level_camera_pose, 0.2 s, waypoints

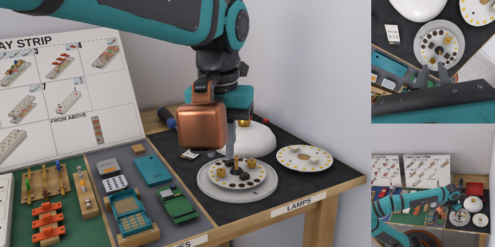R 44 297 556, 0 100 0, 94 0 -35, 24. Camera 369, -3 39 92, 100 7 0
R511574389500600500594500465024

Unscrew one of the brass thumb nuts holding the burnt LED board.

R511575389500600500594500465024
